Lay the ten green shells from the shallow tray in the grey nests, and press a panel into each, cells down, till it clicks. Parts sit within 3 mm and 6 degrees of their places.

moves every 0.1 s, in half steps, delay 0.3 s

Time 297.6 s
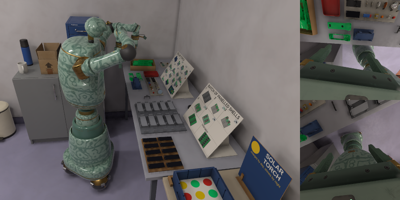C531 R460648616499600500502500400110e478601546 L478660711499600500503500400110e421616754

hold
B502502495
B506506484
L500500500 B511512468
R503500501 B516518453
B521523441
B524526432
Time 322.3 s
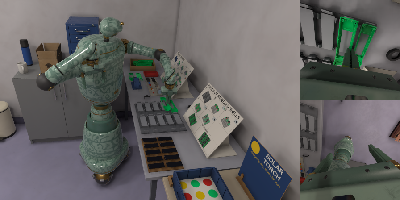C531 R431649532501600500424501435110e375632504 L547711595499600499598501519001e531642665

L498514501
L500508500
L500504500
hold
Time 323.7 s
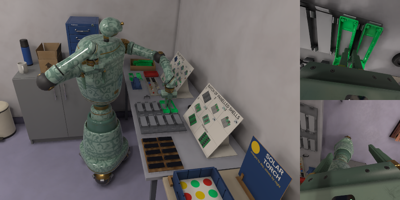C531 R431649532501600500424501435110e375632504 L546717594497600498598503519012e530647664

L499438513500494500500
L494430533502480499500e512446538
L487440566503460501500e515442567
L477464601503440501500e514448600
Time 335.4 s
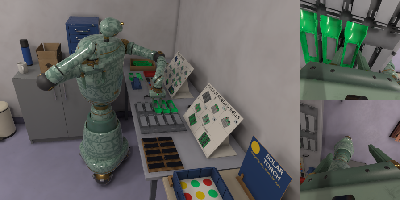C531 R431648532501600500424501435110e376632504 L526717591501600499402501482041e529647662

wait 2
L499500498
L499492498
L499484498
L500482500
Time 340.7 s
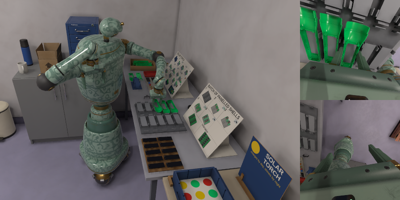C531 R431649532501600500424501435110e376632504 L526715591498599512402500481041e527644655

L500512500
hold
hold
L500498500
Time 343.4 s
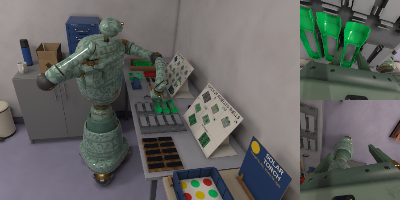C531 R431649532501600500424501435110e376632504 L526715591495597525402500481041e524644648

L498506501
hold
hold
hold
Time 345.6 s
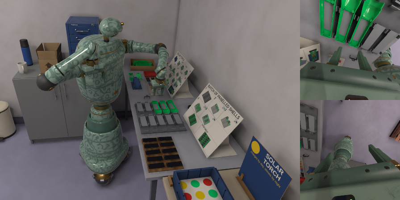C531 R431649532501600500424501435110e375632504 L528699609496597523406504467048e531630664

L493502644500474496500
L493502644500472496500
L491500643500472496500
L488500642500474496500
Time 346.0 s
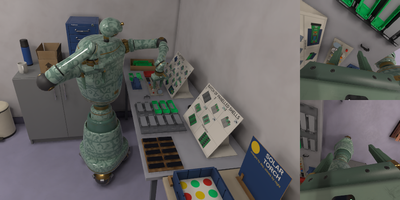C531 R431649532501600500424501435110e375632504 L527699638497598521414508449048e533627693

L484500641502474495500
L482502642502472495500
L479502641500472496500
L477502642500472496500
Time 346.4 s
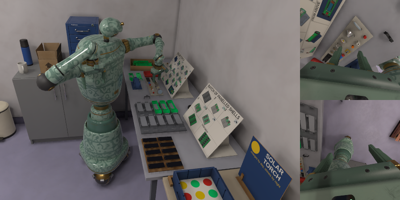C531 R431649532501600500424501435110e375632504 L526699667496598518426510434048e524627724

L475500641500472496500
L472500640502474495500
L470502641502474495500
L468502640500472496500
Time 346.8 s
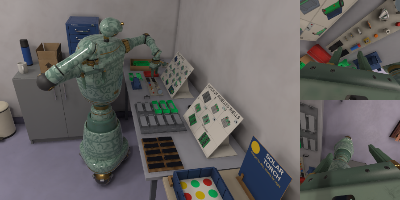C531 R431649532501600500424501435110e375632504 L522699696497599517441511420048e500635751

L464500641500472496500e349540514
L461500640501472497500e368538497
L461502638501472497500e383540486
L459502639501472497500e403536480
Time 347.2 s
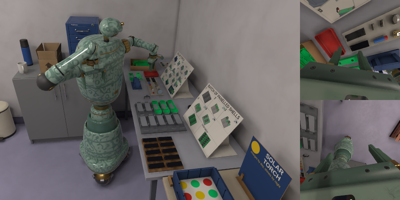C531 R431649532501600500424501435110e375632504 L516699724498599514457512410048e467645763

L456500638500474496500e418534476
L453500635500474496500e435532475
L450500634501472497500e452526479
L446500635501472497500e471526482
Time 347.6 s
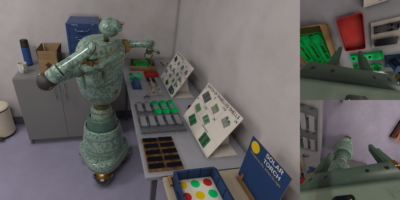C531 R431649532501600500424501435110e375632504 L509699752498599513476512404048e442654761

L446500634501472497500e487528486
L443502633501472497500
L442502631501472497500
L446508618501474497500e522516501
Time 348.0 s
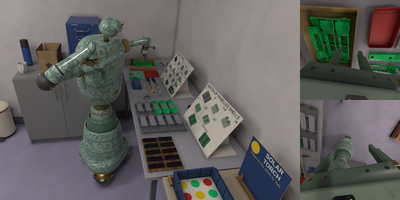C531 R431649532501600500424501435110e375632504 L499699780498599511495511401048e432660757

L456518597501480497500e529522501
L469528565502486499500e525524498
L483530537502492499500
L492524516
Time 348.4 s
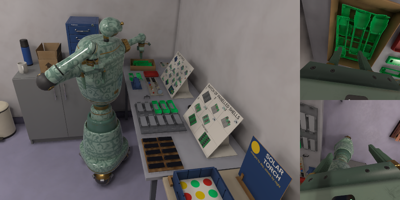C531 R431649532501600500424501435110e375632504 L489700805499600509514509401048e434663756

L496514506
L496506502
hold
hold
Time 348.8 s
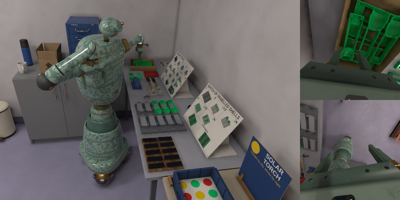C531 R431648532501600500424501435110e375632504 L486706812499600509519509402048e438667756

hold
L508506503498500501500
L518516506
L524526510496500502500
L522532510
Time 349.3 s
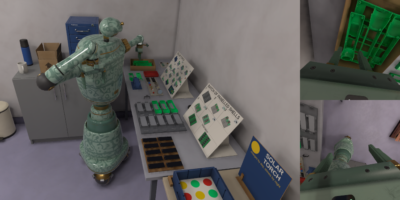C531 R431649532501600500424501435110e375632504 L486706812499600510519510402048e438668755

L513532505
L505528502500500500500
L499522503
L499516503e507512495
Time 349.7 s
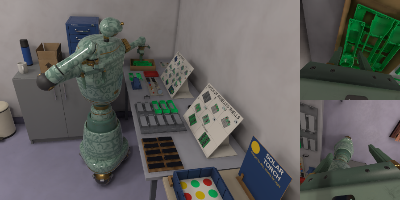C531 R431649532501600500424501435110e375632504 L490712814498600507519508402048e443668756

L500510500
hold
L500500500
L498500501
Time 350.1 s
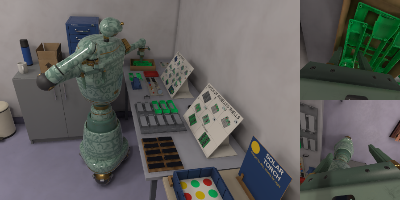C531 R431648532501600500424501435110e375632504 L490716814498600507519507402048e445670756

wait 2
L500498500500500500489
hold
L500500500500500500493
hold
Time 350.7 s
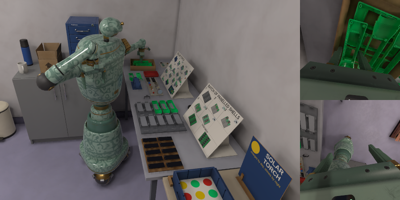C531 R431649532501600500424501435110e375632504 L490717814498600507519508402048e445671755

L500496500
L500490500
L499478498
L501464497
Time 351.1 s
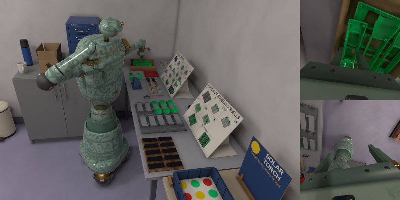C531 R431649532501600500424501435110e375632504 L490717814498600507519508402041e445671755

L502446490500504500500
L507428482500510500500e487472510
L519434453498526501500e483478507
L539454416497552503500e477484501
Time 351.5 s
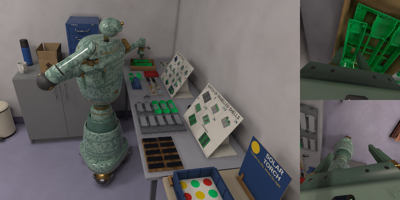C531 R431649532501600500424501435110e375632504 L490713814498600508519508402041e444669756

L548478388496570506500
L553492378496578506500e479482502
L550500377494578507500
L549500373493580505500
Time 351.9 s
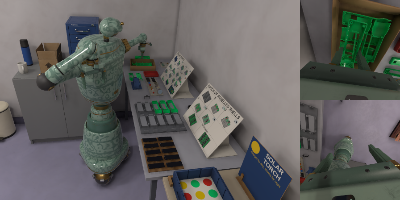C531 R431648532501600500424501435110e375632504 L495700804499600508499508400041e440665757

L549500373495580504500
L544500373495580504500
L541500370495580504500
L538500369495578504500
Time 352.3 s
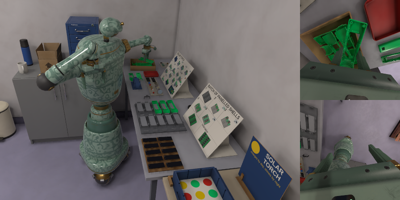C531 R431649532501600500424501435110e376632504 L505699779498600507446505416041e437661758

L535500368495578504500e559494510
L534500369495580504500e568500508
L531500368495580504500e579494508
L527500367497580503500e591484505
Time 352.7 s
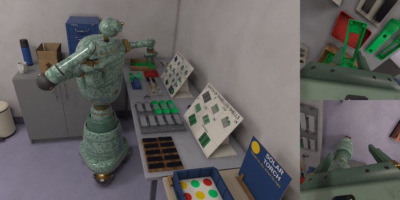C531 R431649532501600500424501435110e376632504 L513699752499600506409502458041e444659760

L523498364496580502500e600474501
L519496366496580502500e615448495
L517498365496578502500e630416484
L513498366497578503500e642402466
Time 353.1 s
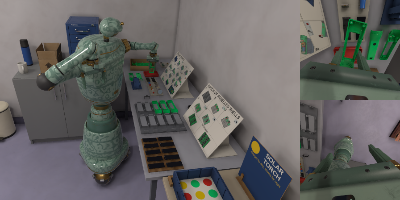C531 R431649532501600500424501435110e375632504 L519700725499600505401498513041e460656762

L510498363494580502500e643410442
L506500361493580503500e637428418
L505498361494580502500e626440401
L501498363494580502500
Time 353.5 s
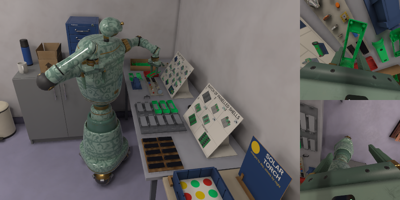C531 R431648532501600500424501435110e375632504 L522699698499600506423496564041e487641758

L498498362494580502500
L496498363496580502500
L492498362496580502500
L488498364496578502500
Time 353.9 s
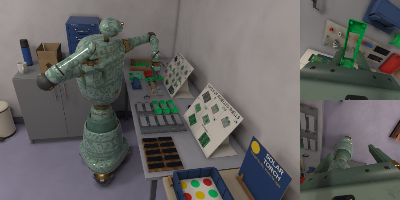C531 R431648532501600500424501435110e375632504 L523699670499600504470496595041e514627738

L486498365496578500500
L484498364496580500500
L481498363496580500500e517514369
L478498366496580502500e505518372
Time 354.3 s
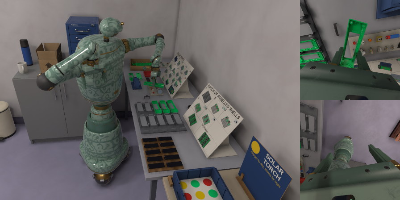C531 R431649532501600500424501435110e375632504 L521699642499600503526497596041e530624710

L476500367496580502500e494522379
L475504367496578500500e484532379
L477518384496568500500
L483538414497552499500
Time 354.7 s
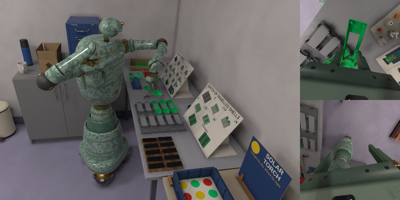C531 R431649532501600500424501435110e375632504 L517699615499600502574499567041e534627682

L491546447497532499500
L498542475
L501528493497504497500
L500514500
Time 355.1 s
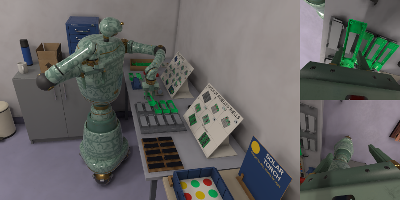C531 R431649532501600500424501435110e375631504 L512704591499600502597500526041e530635660

L500506500
hold
hold
hold
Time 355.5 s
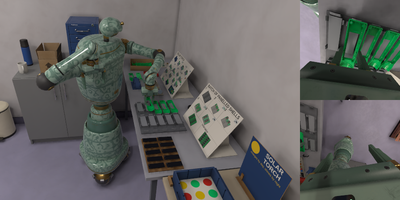C531 R431649532501600500424501435110e375631504 L512710588500600500598500519041e528641657

L498506501
L498516501500502500500
L499522503
L501520502
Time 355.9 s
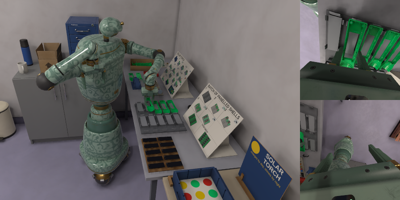C531 R431649532501600500424501435110e375631504 L512711588500600500598500519041e528641657

L500520500
L498520501
L498518501
L500512500
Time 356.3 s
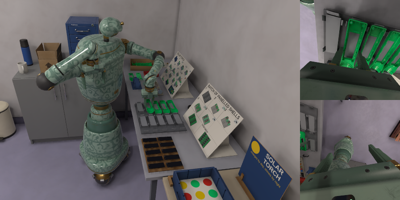C531 R431649532501600500424501435110e375631504 L512715588500600500598500518041e528644657

hold
L500500500
hold
hold
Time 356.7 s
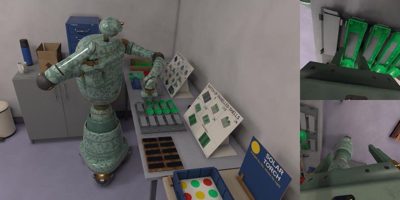C531 R431649532501600500424501435110e375631504 L512718588500600500598500518041e527646657

L500500500500500500510
L500500500500500500508
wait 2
L499492503
L499482503
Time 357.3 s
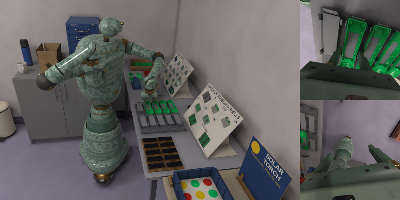C531 R431649532501600500424501435110e375631504 L512718588500600500598500518049e527647657

L498466501
L498452501
L502436510500494500500
L505426526500482500500
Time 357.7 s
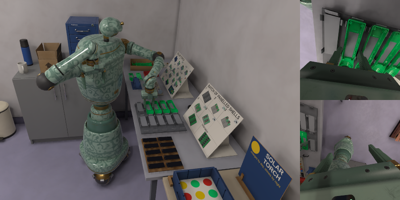C531 R431649532501600500424501435110e375631504 L512716588500600500598500518049e528646657

L511436558500462500500
L518462594501440502500
L523484621501426502500e521454611
L525494631503418501500
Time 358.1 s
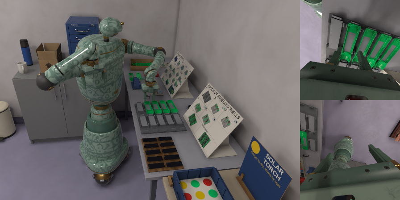C531 R431649532501600500424501435110e375631504 L512703592501600499596500527049e530637660

L521498632503418501500
L518500631503418501500
L517502632502418499500
L515502633504416498500
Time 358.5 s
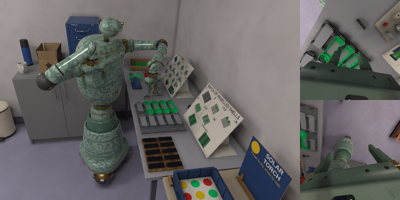C531 R431649532501600500424501435110e375632504 L517699616500600500569500572049e534627681

L510500632504416498500
L508500631503418501500
L506502632502418499500
L503502636504418498500
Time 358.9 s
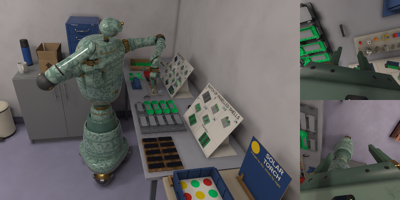C531 R431649532501600500424501435110e375632504 L521699643501600501518499598049e530624708

L499500633504418498500
L497500632502416499500
L493502633502416499500
L489502635504418498500
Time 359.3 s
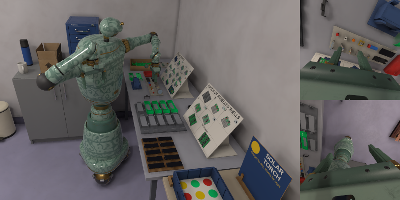C531 R431649532501600500424501435110e375632504 L522699670501600502461499592049e516627736

L488502635504418498500
L484502633504418498500
L480502632504416498500
L478500633505416496500e377526513
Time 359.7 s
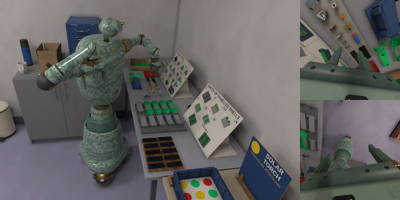C531 R431648532501600500424501435110e375632504 L521699697500600502416499554049e489639757

L476500634505416496500e388524502
L473500631503418497500e403514495
L468502631503418497500e414506491
L466502631503418497500e424504489
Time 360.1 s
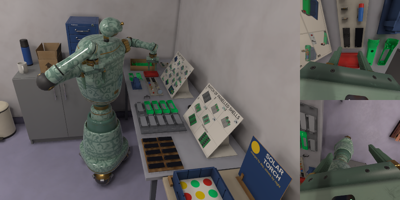C531 R431649532501600500424501435110e375632504 L518699723501600503400501498049e461648764

L464500630503416497500e436502488
L460500627503416497500e447500488
L456500627503418497500e456496488
L453500626503418497500e466496491
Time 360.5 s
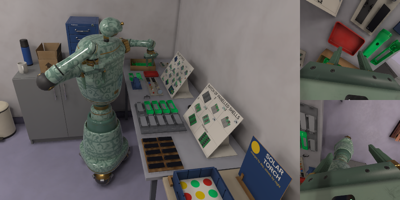C531 R431649532501600500424501435110e375632504 L512699750501600504418503443049e442651762

L452500624502418495500e473496492
L451502625502416495500e481494495
L454510613502424495500e492502497
L462524590503440497500e499512498
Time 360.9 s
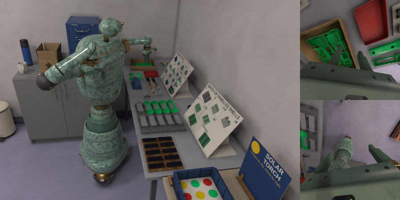C531 R431649532501600500424501435110e375632504 L504699775501600505463505407049e433651760

L474534561504460498500e503518497
L485534532502478499500e503518497
L493526514
L498514505
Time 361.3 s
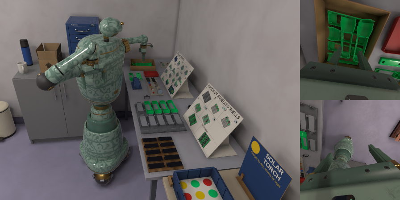C531 R431648532501600500424501435110e375632504 L496703796501600506511506401049e431651759

L497506503
L498502501
hold
hold
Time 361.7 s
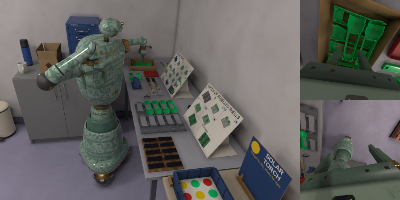C531 R431648532501600500424501435110e375632504 L495707799501600506517506402049e432654759

hold
L508504503496498500500
L517512504493498499500
L524522505491500499500
L524530505489500500500
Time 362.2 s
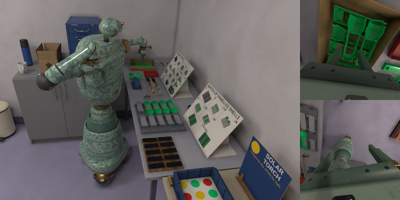C531 R431649532501600500424501435110e375632504 L495708799501600506517506402049e432654759

L516532502493500499500
L506528500497500499500
L500520500e502518495
L500514500
